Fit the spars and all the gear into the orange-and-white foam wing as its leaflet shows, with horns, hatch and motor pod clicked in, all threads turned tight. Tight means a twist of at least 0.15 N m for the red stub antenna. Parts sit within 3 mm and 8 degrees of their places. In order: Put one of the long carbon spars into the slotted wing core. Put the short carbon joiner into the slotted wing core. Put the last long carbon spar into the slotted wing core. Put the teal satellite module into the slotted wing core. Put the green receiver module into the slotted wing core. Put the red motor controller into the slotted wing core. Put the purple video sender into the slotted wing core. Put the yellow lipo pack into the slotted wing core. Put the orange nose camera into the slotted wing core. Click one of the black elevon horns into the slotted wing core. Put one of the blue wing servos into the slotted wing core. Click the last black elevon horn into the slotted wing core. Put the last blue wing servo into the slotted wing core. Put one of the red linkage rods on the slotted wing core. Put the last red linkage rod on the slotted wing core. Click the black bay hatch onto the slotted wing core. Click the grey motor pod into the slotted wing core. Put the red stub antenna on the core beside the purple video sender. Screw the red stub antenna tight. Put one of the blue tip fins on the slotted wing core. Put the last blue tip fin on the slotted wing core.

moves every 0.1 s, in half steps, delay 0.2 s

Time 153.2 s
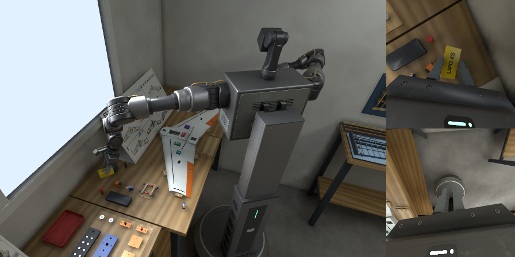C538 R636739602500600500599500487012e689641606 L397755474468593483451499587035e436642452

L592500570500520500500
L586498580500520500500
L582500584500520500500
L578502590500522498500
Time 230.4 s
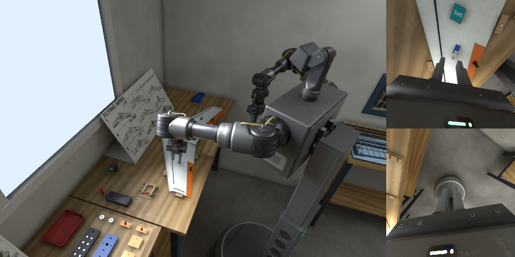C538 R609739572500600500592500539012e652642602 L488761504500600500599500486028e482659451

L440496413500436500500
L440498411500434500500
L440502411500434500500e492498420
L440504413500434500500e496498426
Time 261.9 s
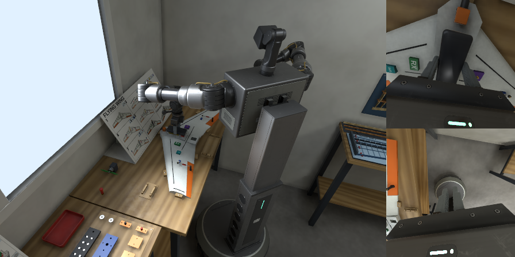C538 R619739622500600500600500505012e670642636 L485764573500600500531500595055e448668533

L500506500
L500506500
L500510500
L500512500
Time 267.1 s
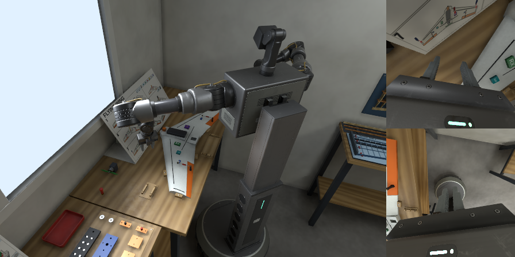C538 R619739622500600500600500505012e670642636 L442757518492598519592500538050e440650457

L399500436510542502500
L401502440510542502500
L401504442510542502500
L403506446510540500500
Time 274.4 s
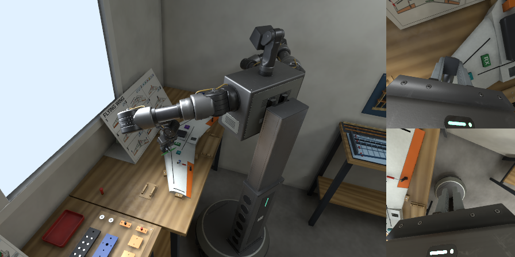C538 R598739624500600500597500522012e646642647 L469756524477593528575500566029e440665467

L566488574498476502500e564468774
L572492574498474502500e600460762
L576494574498474502500e631446737
L578496574498474502500e645436701
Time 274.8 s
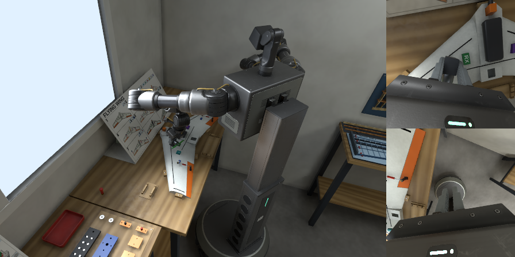C538 R597739624500600500597500522012e646642647 L481752536474593524565499576029e445662511

L580504576498472502500e646444661
L580512574500472500500e626472611
L576522570500474500500e600500574
L569532564500476498500e579524546
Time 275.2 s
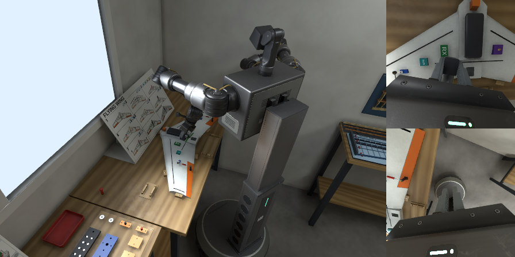C538 R598739624500600500597500522012e646642647 L495752548469593519553500585029e472652551

L551542545500480498500e553536527
L531548527500484498500e534542513
L514536514502490500500
L506520504
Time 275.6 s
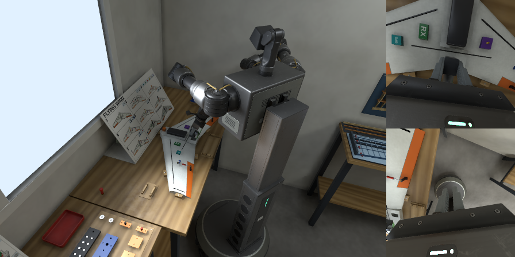C538 R598739624500600500597500522012e646642647 L510758562466593512535501594029e489655562

hold
hold
hold
L498502500
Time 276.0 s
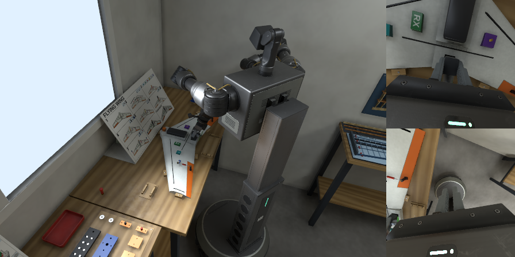C538 R598739624500600500597500522012e646642647 L512763564466593511530500595029e491659563

L496506500
L496508500
L496506500
L498506500
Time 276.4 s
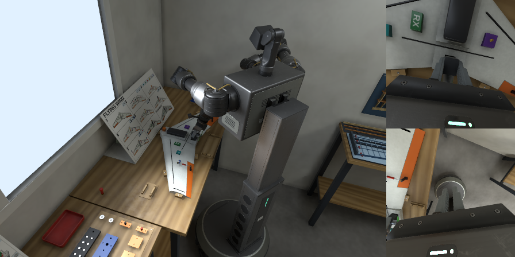C538 R598739624500600500597500522012e646642647 L512764564466593511531500595029e491659563

L498506500
L500506498
L500506498
L500510500
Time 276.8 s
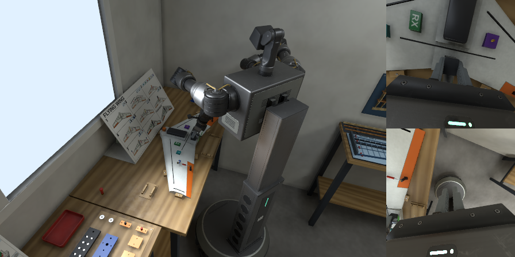C538 R598739624500600500597500522012e646642647 L512765564466593511531500595029e491661562

L500516500
L500516500
L500516500
hold
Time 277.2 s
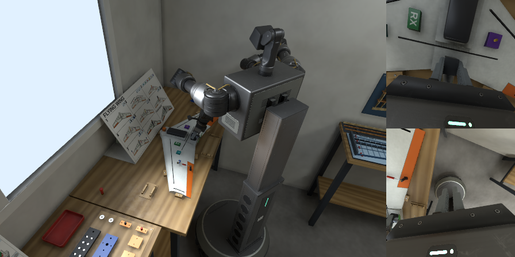C538 R598739624500600500597500522012e646642647 L512767564466593511531500595029e491662562

hold
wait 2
L500506500
L500510500
L498514500
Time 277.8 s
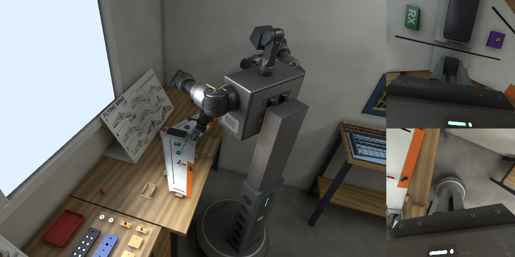C538 R598739624500600500597500522012e646642647 L512769564466593511531500595029e491664562

L498520500
L498526500
L496528502
hold
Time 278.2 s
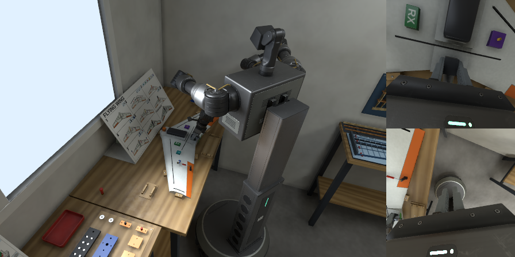C538 R598739624500600500597500522012e646642647 L512770564465593511531500595029e491665562

hold
L498520500
L498510500
L500502500
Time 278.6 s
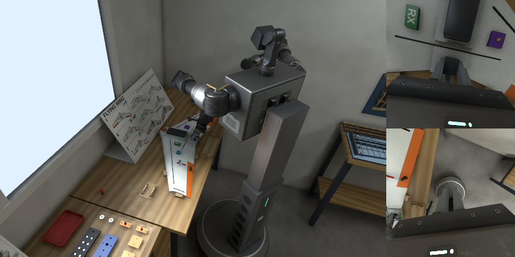C538 R598739623500600500597500522012e646642647 L512770564465593511530500595029e491665561

L500494500
L500492500
hold
hold
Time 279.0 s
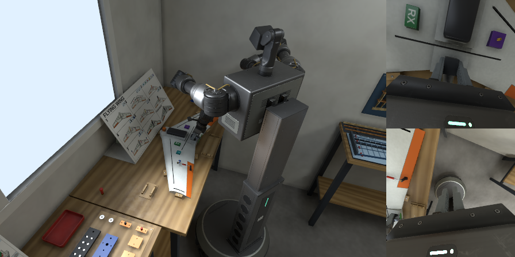C538 R598739624500600500597500522012e646642647 L512769564466593511530500595029e491665562

hold
L502500500
L502504500500500502510
hold
hold
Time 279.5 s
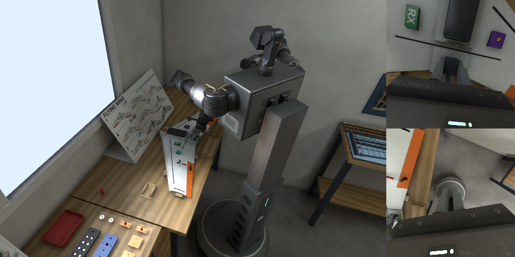C538 R598739624500600500597500522012e646642647 L512769564466593511530500595029e490664561

hold
hold
hold
L510468496
L516440488500496498500e512452514
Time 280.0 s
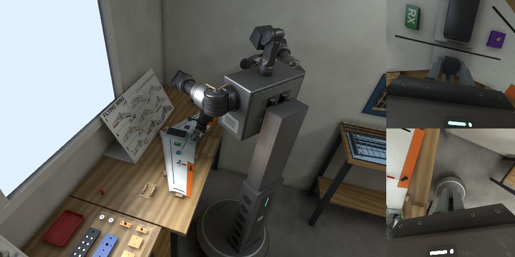C538 R598739624500600500597500522012e646642647 L512769564465593511530500595039e491665562

L493432470498488496500
L457448447498476494500
L428470428498470494500
L414488420498470494500
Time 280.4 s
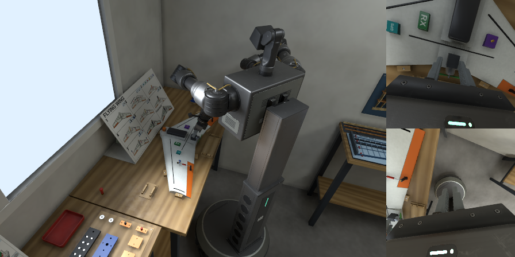C538 R598739624500600500597500522012e646642647 L512759560467594509525500597039e491657563

L410498416498470492500
L414498416500468492500e396488406
L416500416500470494500e396486396
L418500418500470494500e395496372
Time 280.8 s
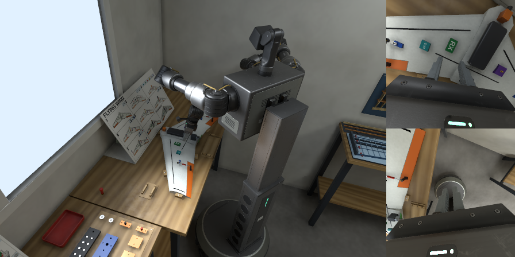C538 R597739624500600500597500522012e646642647 L495757545470595502504500600039e471653551

L414500416500470492500e398504340
L414500416500468492500e408506324
L414502416500470492500e428508314
L414502418502470494500e448508311
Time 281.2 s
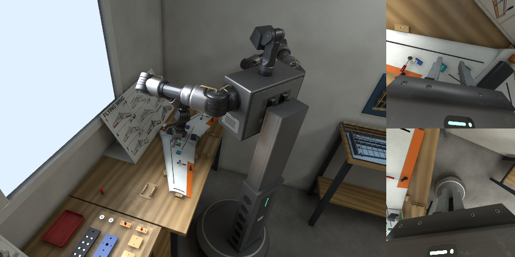C538 R598739624500600500597500522012e646642647 L480756531474597497486500599039e450652526

L416500418502470494500e468506311
L416498420504468494500e488502318
L416498418504468494500e504498332
L414500418504470494500
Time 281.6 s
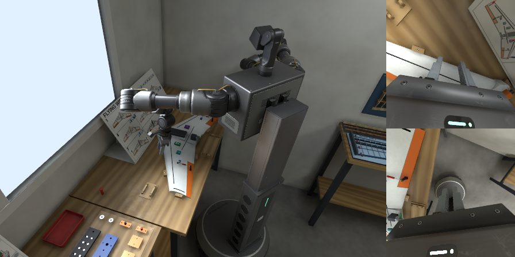C538 R598739624500600500597500522012e646642647 L461757513481598492463500593039e438653489

L414500418504470494500
L414500420504470494500
L416500422504470496500
L416498422504470496500
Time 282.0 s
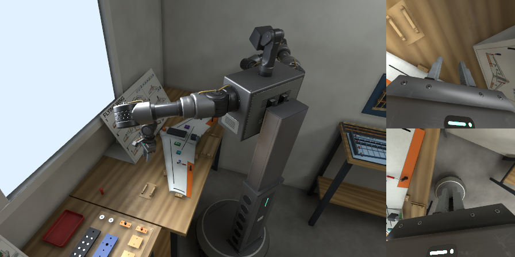C538 R598739624500600500597500522012e646642646 L445757499487599491446500584039e440652458

L416498420504470496500
L416500420506470496500
L414500418506470496500
L416500420506470496500
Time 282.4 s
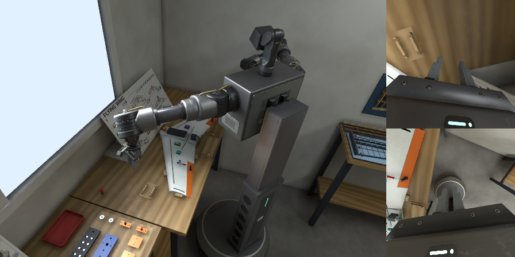C538 R598739624500600500597500522012e646642646 L426757482493599493428500569039e445651442

L414502422506470496500
L416504422506470498500
L418510424506470498500
L426514430504472498500e481510536
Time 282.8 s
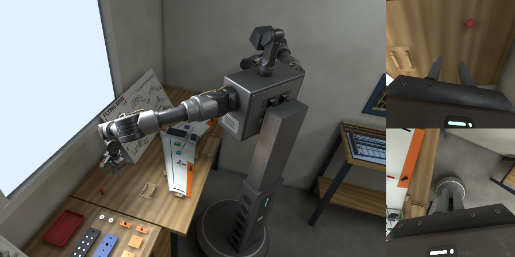C538 R598739624500600500597500522012e646642646 L411757468497600496417500555039e447650436

L439524447504478498500
L455526465502484500500
L478520482502490500500
L494508492500496502500
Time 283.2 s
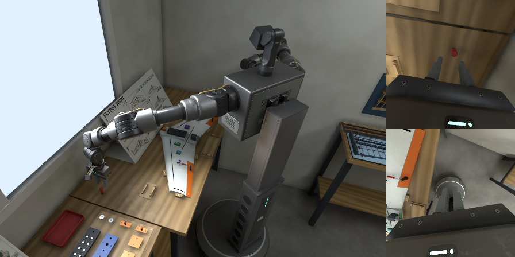C538 R598739624500600500597500522012e646642647 L396760454500600499408500538039e445653442

hold
hold
hold
L498518504
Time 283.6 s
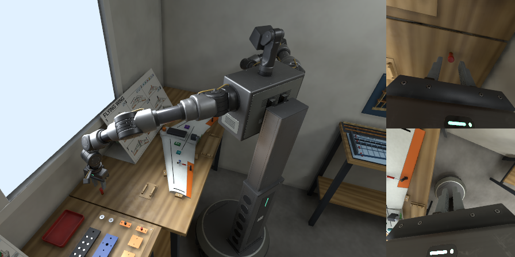C538 R598739624500600500597500522012e646642647 L393762452500600500406500535039e444655445

L498534506
L500542504
L500538500
L502532500
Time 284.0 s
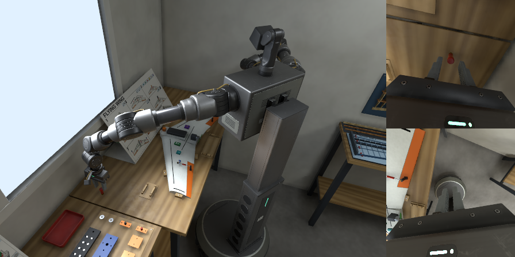C538 R598739624500600500597500522012e646642647 L393767453500600500406500535039e443657447

L502526500
L502514500
hold
hold
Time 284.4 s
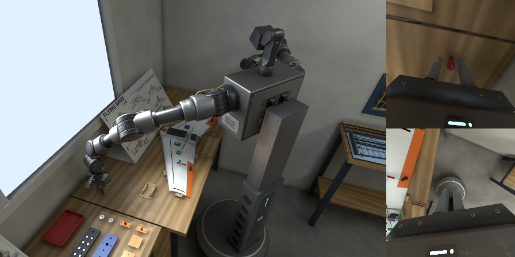C538 R598739624500600500597500522012e646642647 L393772453500600500406500535039e443662450

L500500500500500500461
hold
hold
hold
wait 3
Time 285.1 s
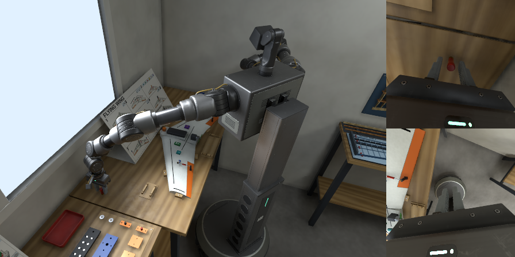C538 R598739624500600500597500522012e646642647 L393773452500600500406500535038e443662451

hold
hold
hold
L502466504500498500500
L508434510500496500500
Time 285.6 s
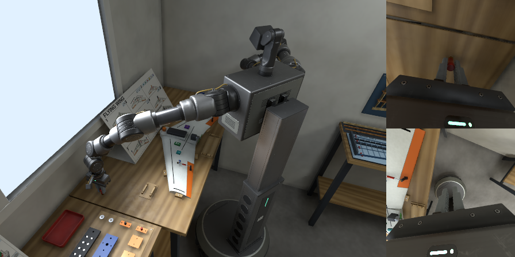C538 R598739624500600500597500522012e646642647 L393773452500600500406500535016e443662451

L523416531502492500500
L543424555500490498500
L558440575500488498500
L566460588500486498500
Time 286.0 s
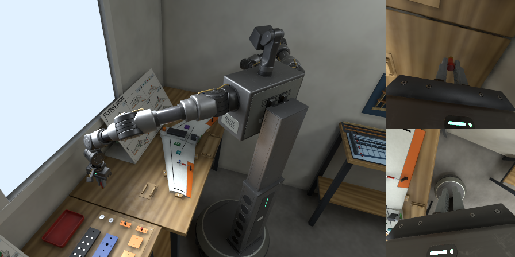C538 R597739624500600500597500522012e646642647 L396761456499600500405499531016e444655444

L570480594500486498500
L570490596500488498500
L572496596500488500500
L572500596500488500500
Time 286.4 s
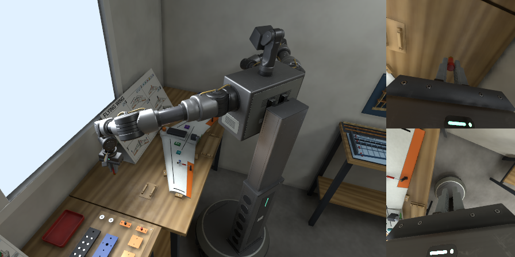C538 R598739624500600500597500522012e646642646 L407754471500600500403500523016e446650438

L574500596500488498500
L570500596502488498500e479500552
L570500596502488500500
L570500596500488500500
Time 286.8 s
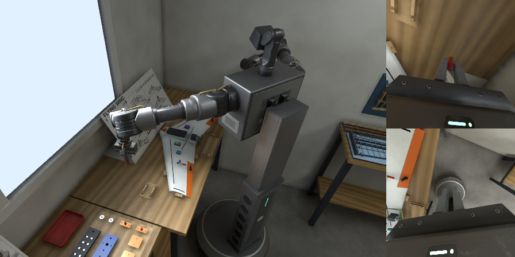C538 R598739624500600500597500522012e646642647 L424754492500600500401500514016e444651444

L572500596500486498500
L572500596500486498500
L572500596500488500500
L572500596500488500500e488510600
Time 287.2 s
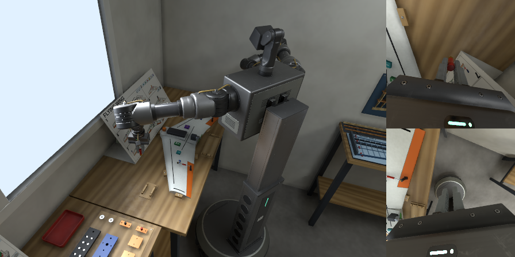C538 R598739624500600500597500522012e646642647 L438754511500600500400500505016e440652457

L572500596500488500500e492506604
L572498596500488498500e498506606
L572500596500488498500e506512610
L572500594500488500500e512514608
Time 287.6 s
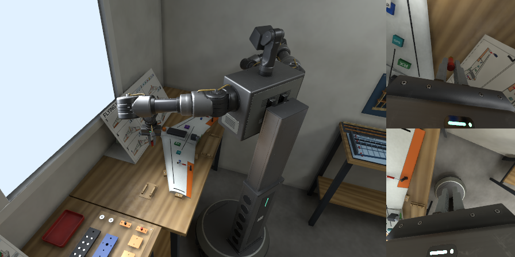C538 R598739624500600500597500522012e646642647 L452754529500600500400500497016e438654476

L572500594500488500500e519514612
L572498594500488500500e526512611
L570498594502488500500e532510607
L570500594502488500500
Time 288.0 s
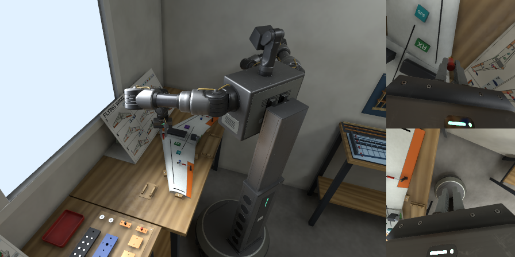C538 R598739624500600500597500522012e646642647 L467754548500600499401500488016e440657499

L570500596500486500500
L570500594500486500500
L572502594500488500500
L570504594502488500500e564506595
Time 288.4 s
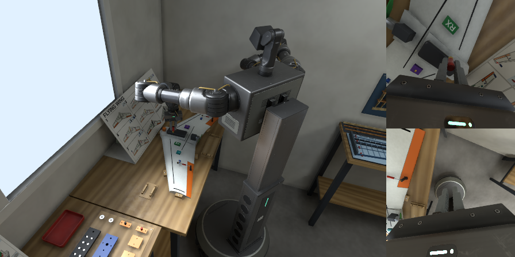C538 R598739624500600500597500522012e646642647 L481754567500600499402500479016e448659520

L568508590502488500500e568508590
L560512581502490500500
L551522563500492500500
L533526545500492500500
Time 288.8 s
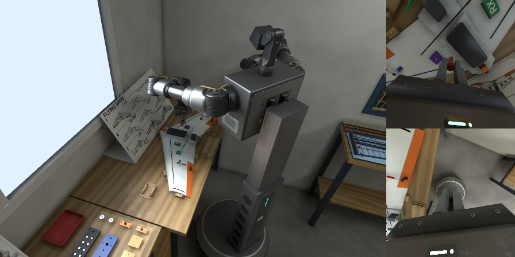C538 R598739624500600500597500522012e646642647 L495755585500600500404500471016e461661539

L517518524
L506508508
L498500500502500500500
hold
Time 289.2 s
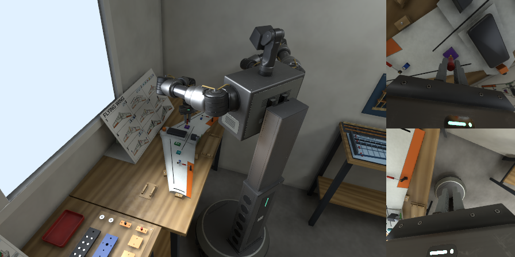C538 R598739624500600500597500522012e646642647 L501759593500600499406500467016e470665548

hold
hold
L500506500
L500510500
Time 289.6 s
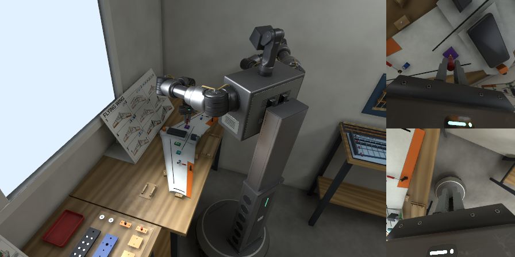C538 R598739624500600500597500522012e646642647 L501759593500600500406500467016e470665547

L502512498
L500508500
L500508500
L500506500
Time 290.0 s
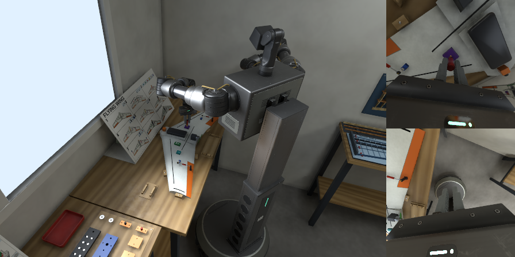C538 R598739624500600500597500522012e646642647 L501761593500600500406500467016e470666547

L502510498
L502512498
hold
L500510500
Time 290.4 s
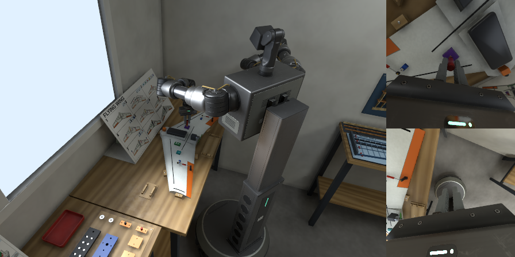C538 R598739624500600500597500522012e646642647 L501761593500600500406500467016e471667548

hold
hold
L500498498
L500488498
L500484500
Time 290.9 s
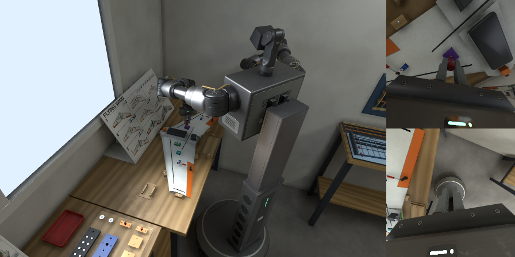C538 R598739624500600500597500522012e646642647 L501762593500600500406500467016e471667548

L500486500
hold
hold
hold
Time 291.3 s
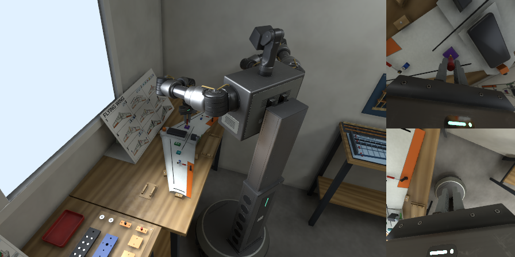C538 R598739624500600500597500522012e646642647 L501759593500600500406500467016e470666547

L500500500
hold
L500502500
L500508500
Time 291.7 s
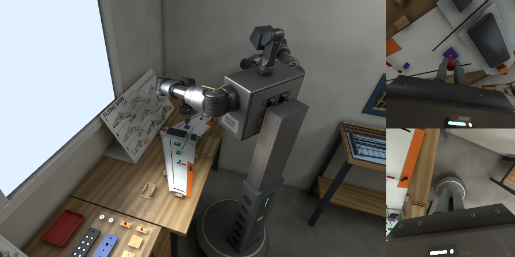C538 R598739624500600500597500522012e646642647 L501759593500600500406500467016e470665547

L500510500
L500510500
L500508500
L502508500
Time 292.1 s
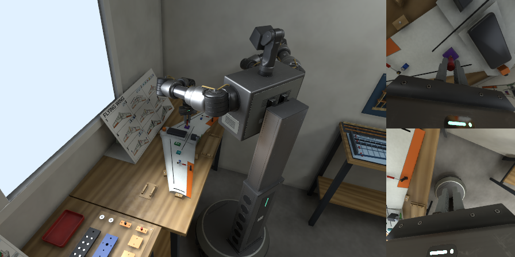C538 R598739624500600500597500522012e646642647 L501761593500600500406500467016e470666547

L502508498
L502512498
hold
L500512500
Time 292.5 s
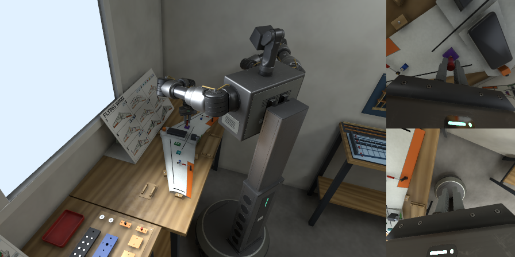C538 R598739624500600500597500522012e646642647 L501761593500600500406500467016e471667548

L500510500
hold
hold
L500498500
L500488498
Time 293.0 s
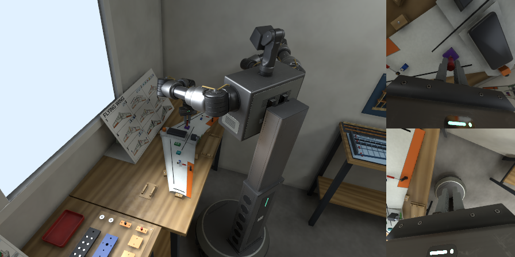C538 R598739624500600500597500522012e646642647 L501762593500600500406500467016e471667548

L500484498
L500486498
hold
hold
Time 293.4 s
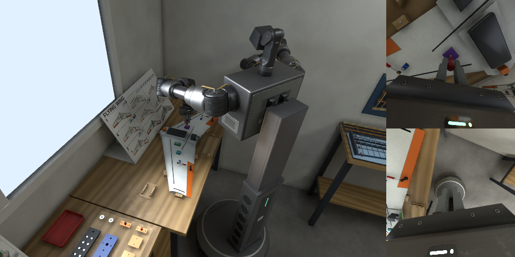C538 R598739624500600500597500522012e646642647 L501760593500600500406500467016e470666547

hold
hold
L500506500
L502510498
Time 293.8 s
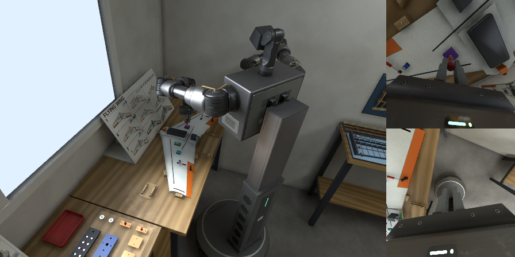C538 R598739624500600500597500522012e646642647 L501759593500600500406500467016e470666547

L502510498
L500508498
L500508500
L500508500
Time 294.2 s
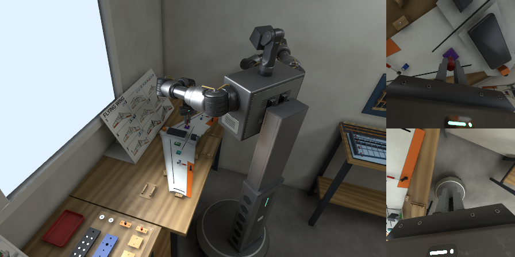C538 R598739624500600500597500522012e646642647 L501761593500600500406500467016e470667547

L500508500
L500506500
L500504500
hold
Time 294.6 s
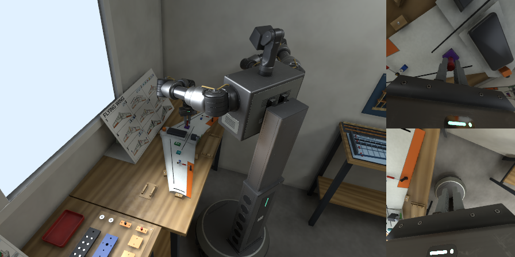C538 R598739624500600500597500522012e646642647 L501762593500600500406500467016e471668547

hold
L500504500500544500500e502484506
L500504500500588500500
L500504500502614502500
